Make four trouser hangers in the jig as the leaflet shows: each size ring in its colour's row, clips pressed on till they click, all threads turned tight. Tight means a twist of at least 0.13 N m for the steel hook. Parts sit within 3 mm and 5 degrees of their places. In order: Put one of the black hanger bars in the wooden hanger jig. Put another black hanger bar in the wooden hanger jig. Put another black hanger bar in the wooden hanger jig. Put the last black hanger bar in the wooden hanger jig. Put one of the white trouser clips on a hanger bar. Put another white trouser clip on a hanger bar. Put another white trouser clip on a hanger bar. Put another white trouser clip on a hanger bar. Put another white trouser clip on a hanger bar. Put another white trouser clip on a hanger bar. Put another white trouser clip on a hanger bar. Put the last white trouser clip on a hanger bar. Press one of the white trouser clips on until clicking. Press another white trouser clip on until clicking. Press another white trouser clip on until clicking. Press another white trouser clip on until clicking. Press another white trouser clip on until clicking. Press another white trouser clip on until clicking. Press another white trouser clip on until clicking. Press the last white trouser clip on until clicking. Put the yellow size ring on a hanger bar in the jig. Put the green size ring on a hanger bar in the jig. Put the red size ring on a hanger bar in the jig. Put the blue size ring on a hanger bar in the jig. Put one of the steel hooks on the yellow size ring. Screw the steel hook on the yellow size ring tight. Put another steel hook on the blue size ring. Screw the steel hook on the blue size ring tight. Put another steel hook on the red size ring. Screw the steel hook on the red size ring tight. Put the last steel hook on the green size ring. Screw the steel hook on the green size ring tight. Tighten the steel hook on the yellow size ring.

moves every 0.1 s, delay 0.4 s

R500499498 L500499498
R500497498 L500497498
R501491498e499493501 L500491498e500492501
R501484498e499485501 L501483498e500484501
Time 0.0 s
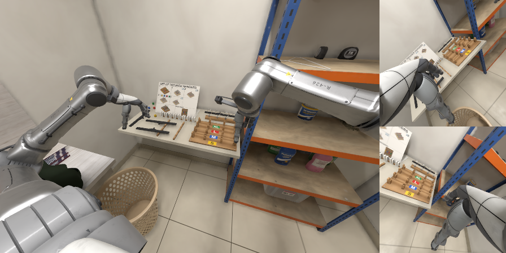C536 R553583356500600500555500584104t509490633i525612635m507613635r489613631e608538281 L440582374500600500445500416104t509510633i525388635m506387635r489387631e371581304 E533535

R501477498e498479501 L501476498e501478502
R500474498e498478501 L500473498e501476502
R500472498e498477501 L500473498e500475502
R500477499e498480501 L500478498e500478501
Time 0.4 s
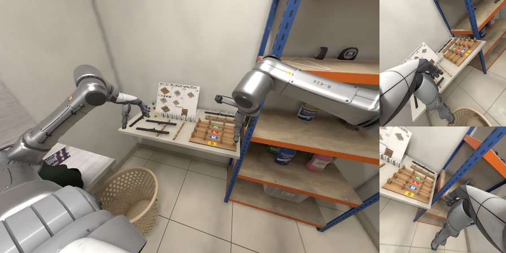C536 R553582356500600500555500584104t509490633i525612635m507613635r489613631e608539281 L440582374500600500445500416104t509510633i525388635m506387635r489387631e371582304 E533535

R501480499e499482501 L500480499e500480501
R501481498e499482501 L500480499e501480501
R500478498e499480501 L501478498e501478501
R500477498e498479501 L501477497e500478501
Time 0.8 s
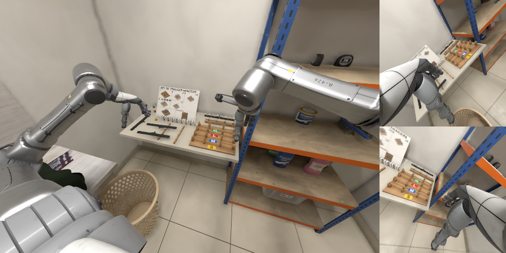C536 R553581356500600500555500584104t509490633i525612635m507613635r489613631e608538281 L440580374500600500445500416104t509510633i525388635m506387635r489387631e371581305 E533535

R500480498e498481501 L500479498e500480501
R501483498e499484501 L500482498e501482501
R500486498e499485502 L500486498e501484499
R500492498 L501492498e500492498
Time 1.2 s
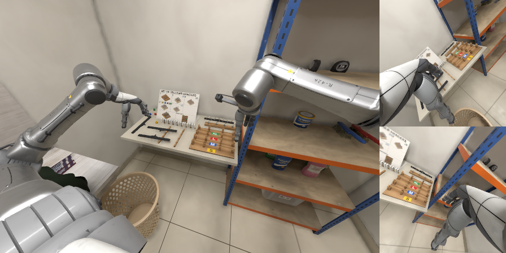C536 R553581356500600500555500584104t509490633i525612635m507613635r489613631e608538281 L440581374500600500445500416104t509510633i525388635m506387635r489387631e371581305 E533535

Le500497500
hold
L500498499
hold
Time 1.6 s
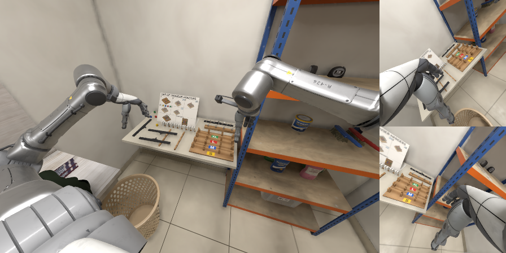C536 R553583356500600500555500584104t509490633i525612635m507613635r489613631e608539281 L440582374500600500445500416104t509510633i525388635m506387635r489387631e371581304 E533535

hold
R499500497500500501500
R493505497500500505500
R484512495499501510500e499508502
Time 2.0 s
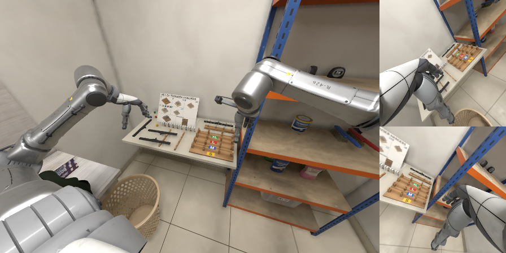C536 R553583356500600500555500584104t509490633i525612635m507613635r489613631e608538281 L440582374500600500445500416104t509510633i525388635m506387635r489387631e371581304 E533535

R475518493498502516500e499509502
R465522489497504522500e501515501
R456525485495506528500e500521502
R448524481492509534500e501526501
R442522477489513539500e502529501
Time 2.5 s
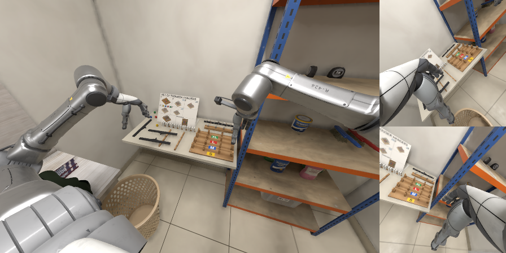C536 R549586355493600499555505583104t509490633i525612635m507613635r489613631e609540281 L440582374500600500445500416104t509510633i525388635m506387635r489387631e371581304 E533535

R438515475484518544500e500533500
R436507474478522548500e501536498
R438497475471526551500e501540496
R443487480463531554500e499544495
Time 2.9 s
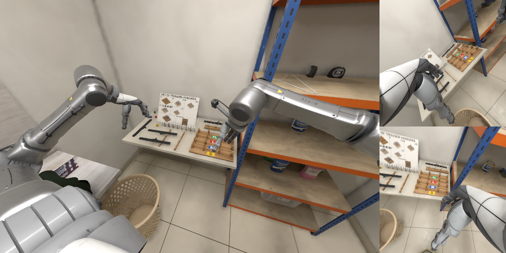C536 R529596349455589494555533577104t509490633i525612635m507613635r489613631e609547281 L440582374500600500445500416104t509510633i525388635m506387635r489387631e371581304 E533535

R452478488456534555500e498545493
R463473498450536554500e495544493
R475472509445535553500e493543492
R488475518441534552500e491542492
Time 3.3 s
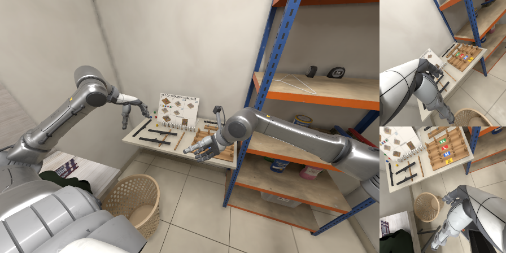C536 R500598339408539497534584542104t509490633i525612635m507613635r489613631e609562281 L440582374500600500445500416104t509510633i525388635m506387635r489387631e371581304 E533535

R499484525440533550500e489539492
R507496528440532547500
R511511527440531544500
R513525522441530541500e486530494
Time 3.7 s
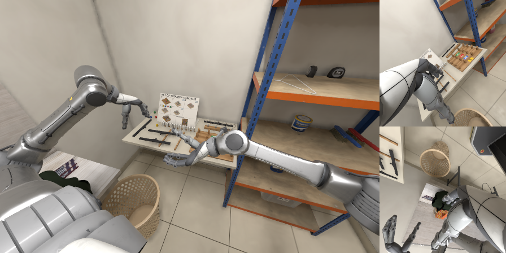C536 R484585341413477544463589473104t509490633i525612635m507613635r489613631e608578278 L440582374500600500445500416104t509510633i525388635m506387635r489387631e371581304 E533535

R513538515442529536500e485529494
R511547505445528531500e484525495
R508551495449527525500e484520497
R506551486453526518500
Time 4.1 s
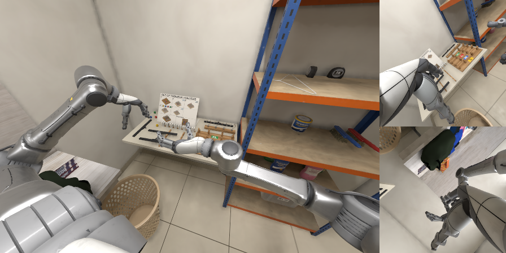C536 R487584355461498592408504461104t509490633i525612635m506613635r489613631e604591276 L440582374500600500445500416104t509510633i525388635m506387635r489387631e371581304 E533535

R503548477458523513500
R502542471463520508500
R501536468467517504500
R501530467471514501500
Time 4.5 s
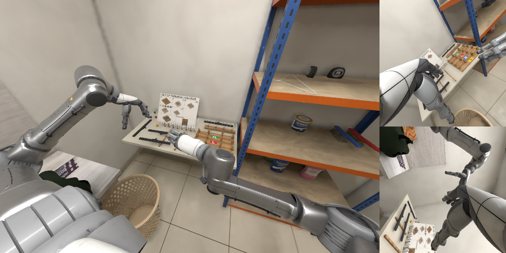C536 R493605359485560579415451521104t509490633i525612635m506613635r489613631e598601274 L440582374500600500445500416104t509510633i525388635m506387635r489387631e372581304 E533535

R500524468476511499500
R501518470480509497500
R501513474484507497500
R501509479487505497500
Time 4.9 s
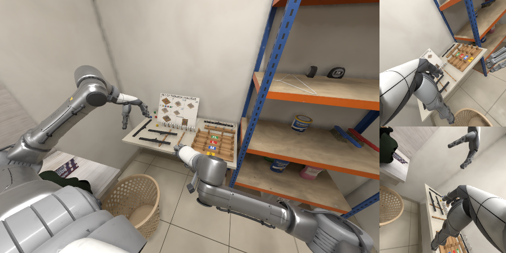C536 R494626347492592538435466568104t509490633i525612635m506613635r489613631e593606273 L440582374500600500445500416104t509510633i525388635m506387635r489387631e372581304 E533535

R501506484491503497500
R501503490495502498500
hold
hold
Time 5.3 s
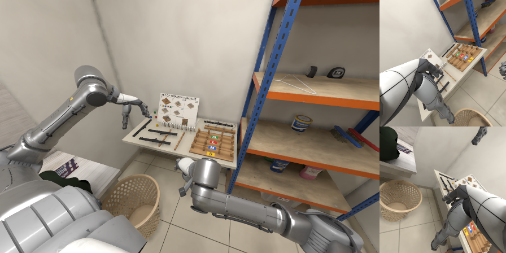C536 R495635333497600509446491584104t509490633i525612635m506613635r489613631e589608273 L440582374500600500445500416104t509510633i525388635m506387635r489387631e372581304 E533535

hold
hold
R500499498
R500498497
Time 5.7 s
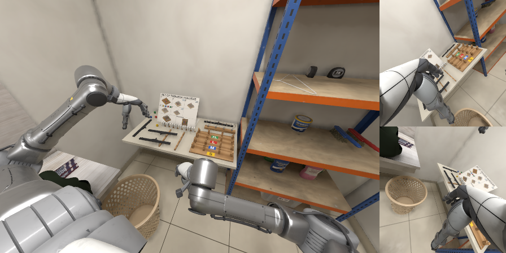C536 R495637329500600500449500586104t509490633i525612635m506613635r489613631e588608274 L440582374500600500445500416104t509510633i525388635m506387635r489387631e372581304 E533535

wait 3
B502501500
B507504498
B514509496
B523515494
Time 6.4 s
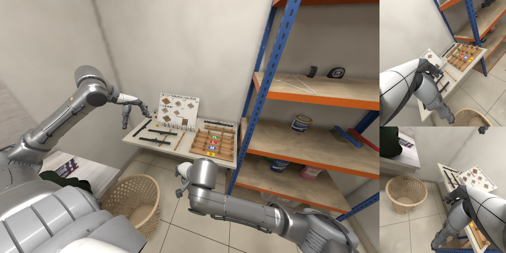C536 R495637329500600500449500586104t509490633i525612635m506613635r489613631e588608274 L440582374500600500445500416104t509510633i525388635m506387635r489387631e372581304 E533535

B531520493
B539524491
B544528489
B549531488
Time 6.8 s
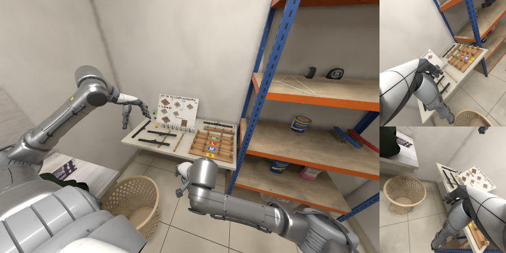C535 R495636330500600500449500586104t509490633i525612635m506613635r489613631e588608275 L440582375500600500445500416104t509510633i525388635m506387635r489387631e372581305 E533535

B553533487
B557535486
R501499498 B559536485
B559536486
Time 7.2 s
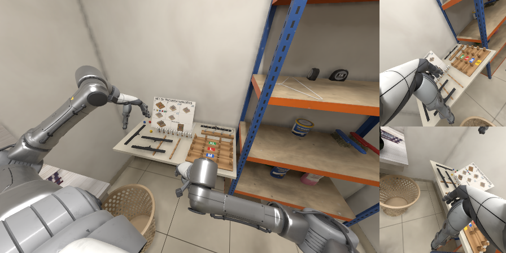C536 R495637329500600500449500586104t509490633i525612635m506613635r489613631e588608272 L440582375500600500445500416104t509510633i525388635m506387635r489387631e371581301 E533535

B559536486
B557536486
B553534487
B548530488
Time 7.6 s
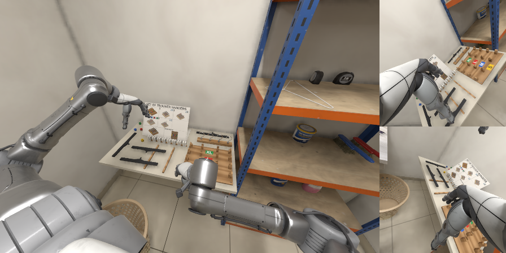C536 R495637329500600500449500586104t509490633i525612635m506613635r489613631e588608271 L440582374500600500445500416104t509510633i525388635m506387635r489387631e371581300 E533535

B544527489
B537523491
B530519493
B522514494
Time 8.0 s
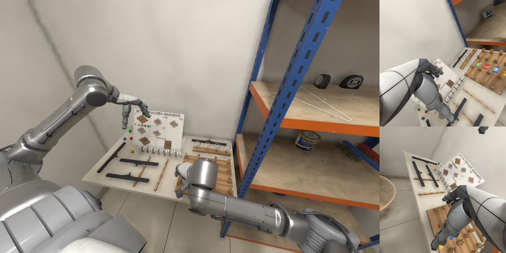C536 R495637328500600500449500586104t509490633i525612635m506613635r489613631e588608270 L440582374500600499445500416104t509510633i525388635m506387635r489387631e371581300 E533535

B514509496
hold
hold
hold
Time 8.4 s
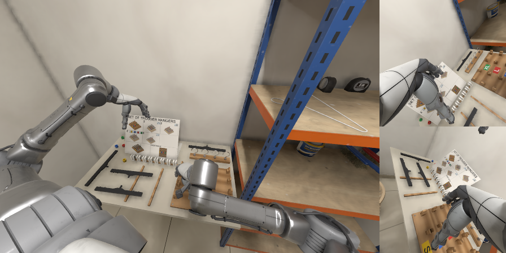C536 R495637328500600500449500586104t509490633i525612635m506613635r489613631e588608271 L440582373500600499445500416104t509510633i525388635m506387635r489387631e371581301 E533535

B500500500 E500508
E499529
E499552
E499563
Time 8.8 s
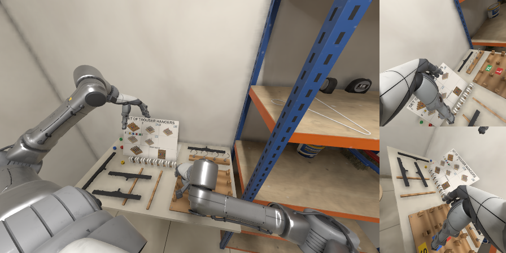C536 R495636328500600500449500586104t509490633i525612635m506613635r489613631e588608274 L440582373500600500445500416104t509510633i525388635m506387635r489387631e372581304 E533535

E499551
hold
hold
hold
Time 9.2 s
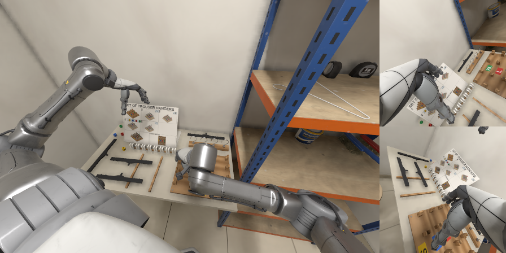C543 R495634330500600500448500586104t509490633i525612635m506613635r489613631e588605275 L440579375500600499446500416104t509510633i525388635m506387635r489387631e371578305 E533543

hold
hold
hold
hold
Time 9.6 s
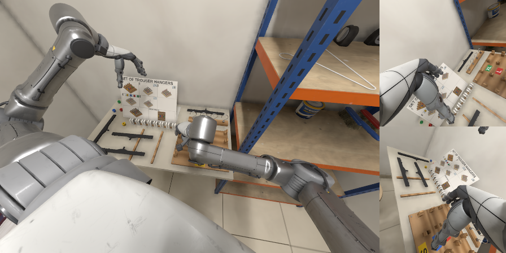C551 R494630331500600500448500585104t509490633i525612635m506613635r489613631e588602278 L439576377500600500446500416104t509510633i525388635m506387635r489387631e371575307 E533551

Li499500500m500503500
Li497500500m499521497r499514501
Li494500500m499551481r499542493
Li493500500m500558455r500565465
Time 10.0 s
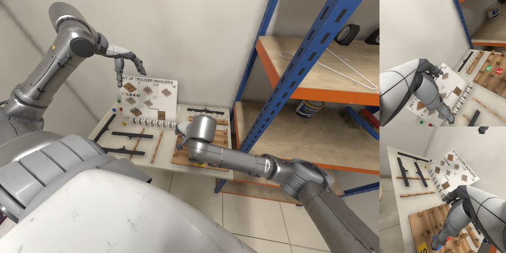C551 R494631331500600500448500585104t509490633i525612635m506613635r489613631e588602277 L439576377500600500446500416104t509510633i525388635m506387635r489387631e371575306 E533551

Lm501540451r501551445
Lm501514466r502525454
hold
Lr501501493
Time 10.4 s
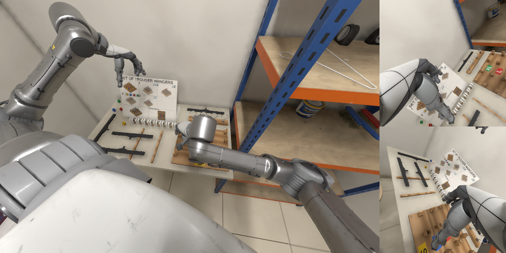C551 R494631331500600500448500585104t509490633i525612635m506613635r489613631e588602277 L439576377500600500446500416087t509510633i520388635m506427624r488418629e371575306 E533551

Rt500501500i500499500m500499500r500499500 Lt500497501i499501500r500500495
Rt501504501i500496501m500496500r500496500 L497504496500499500500t501494501i499504501
Rt501507500i500493500m500492500r500493500 L492512494500498500500t501491500i499507500
Rt501509500i500491500m500490500r500490500 L486523490500497500500t502490500i500508500
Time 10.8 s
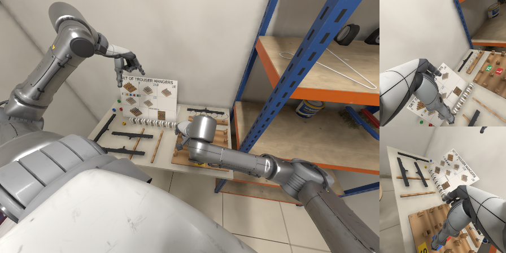C551 R494630331500600500448500585104t509490633i525612635m506613635r489613631e588602278 L439576377500600500446500416073t509510633i517389635m506453581r489457576e371575306 E533551

Rt502510500i500490500m500489500r500489500 L480533487500496499500t501490500i500507499
Rt502510500i500490500m500490500r500489500 L476540485500495499500t502490498i500508499
Rt502510500i500490500m500489500r500490500 L474543485500494500500t502490495i500509496
Rt502511500i500490500m500489500r500490500 L474544484500494500500t502490491i500510492
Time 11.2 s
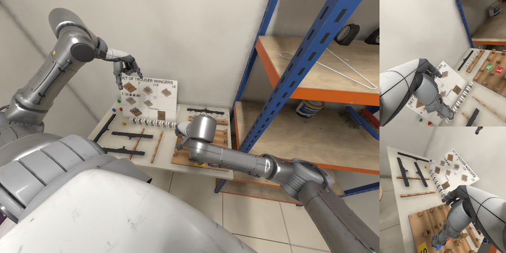C551 R494631331500600500448500585094t510496634i525606636m506607635r489608631e588602277 L437580375500600500447500415061t510502634i516397636m506453581r489457572e371577304 E533551

Rt502511500i500489500m500489500r500489500 L474544484500494500500t502490490i500509490
Rt502511500i500489500m500489500r500489500 L474544485500494500500t502490493i500509492
Rt502510501i500489500m500489500r500489500 L474544485500494500500t500498497i500504496
Rt501509501i500489500m500489500r500489500 L474544484500494500500t500500499i501504498
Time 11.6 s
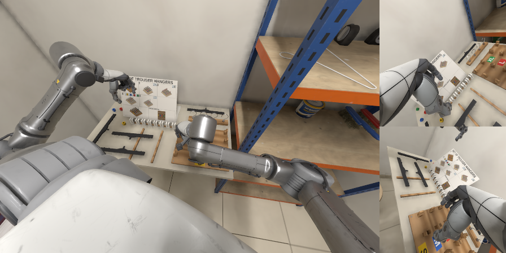C551 R494630331500600500448500585068t512508634i525593636m506593635r489594631e588602278 L427598370502600500454500411042t512489631i516409633m506453581r489457572e370591289 E533551

Rt501509500i500495500m500495500r500495500 L474543484500494500500
Rt501503500i500494500m500495500r500495500 L473544484500494500500t500499500
Rt501504500m500497500r500497500 L473544485500494500500t500498500i500501500
Rt500507498i500494499m500497499r500497500 L474544485500494500500t500499500i500501500e518517470
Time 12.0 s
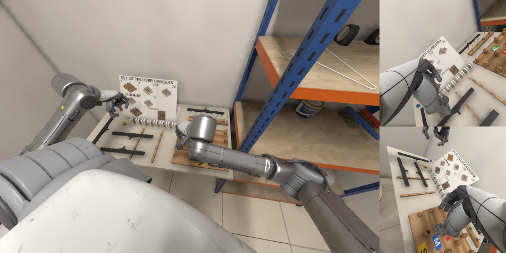C551 R494631332500600500448500585041t514522634i525579636m506579635r489580631e588602278 L415617364503600500462501407029t515480622i516419624m506453581r489457572e373603270 E533551

Rt500501500i500499500m500499500r500499500 L474544484500494500500t500490498i501511497m500500498r500499498e518516473
Rt500499500i500501500 L474544484500494500500t500499500i500500501m500500499r500500499e517513476
Rt500498501 L473543484500494500500t500499500e516511479
L474543485500494499500m500500501r500500501
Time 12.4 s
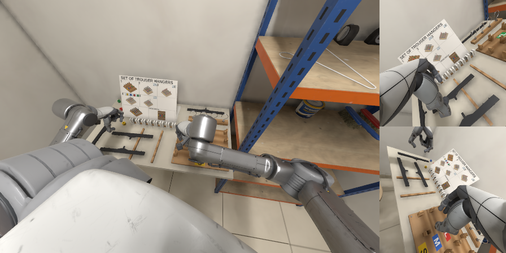C551 R494631332500600500448500585028t515528634i525572636m506573635r489573631e588602278 L403637358503600499471500404027t515480622i517421623m506453581r489457572e379610253 E533551

L475542485500494500500
L478537487500495500500
L482532489500496500500
L489528492500497500500
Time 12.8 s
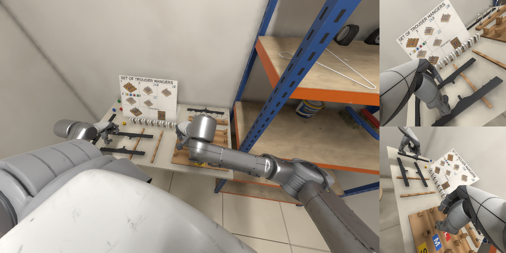C551 R494630332500600500448500585027t515529634i525572635m506572635r489573631e588602278 L392656352505600499479500402024t515477622i517422624m506453580r489457571e386616242 E533551

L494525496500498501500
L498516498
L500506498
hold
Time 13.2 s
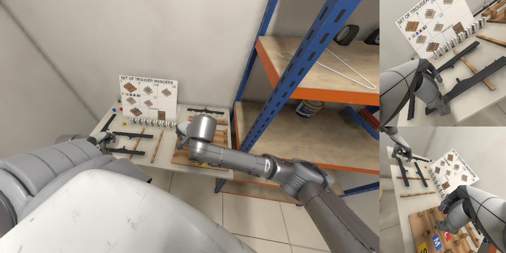C551 R494631332500600500448500585026t515529634i525572635m506572635r489573631e588602278 L383672347506600499486500401024t515477622i517421624m506453580r489456571e391619237 E533551

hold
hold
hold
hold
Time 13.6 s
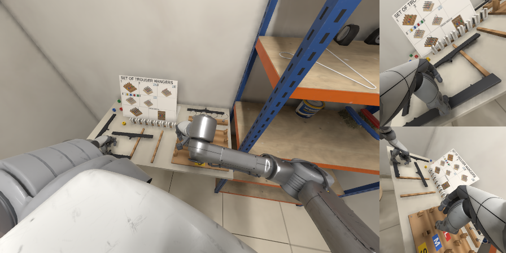C551 R494631332500600500448500585026t515529634i525572635m506572635r489573631e588602278 L382678346505600499487500401024t515477622i517421624m506453580r489456572e393621237 E533551

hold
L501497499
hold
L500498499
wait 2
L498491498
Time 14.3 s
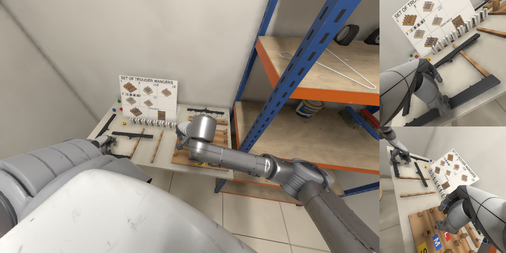C551 R494631332500600500448500585026t515529634i525572635m506572635r489573631e588602278 L382678346505600499487500401024t515477622i517421624m506453580r489456572e393621237 E533551

L495484497
L489486495
L483493493
L478498493e492492499
L476499493501501500500e492492500
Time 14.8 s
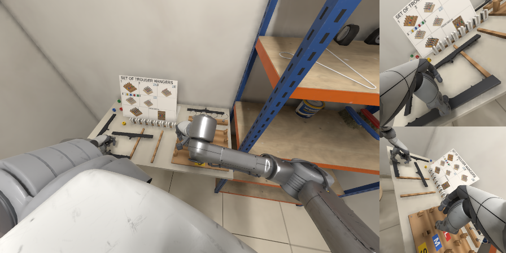C551 R494631332500600500448500585026t515529634i525572635m506572635r489573631e588602278 L381675346505600499487500401024t515477622i517421624m506453580r489456572e392620237 E533551

L476500492
L478500492
L480502493500500501500
L482504494
